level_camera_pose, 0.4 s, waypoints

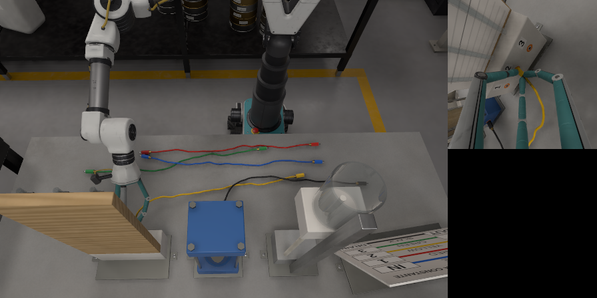R -275 887 245, 2 75 -66, -3 66 75, 10, tips 0 -17 200, 7 5 198, -8 4 199. Base. Camera 1738, 0 87 50, 100 0 0
R431722311502575434497566575010t500500500i500500500m500500500 B500500500

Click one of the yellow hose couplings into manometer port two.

R431723313502574433497567574006i488495495m514495495
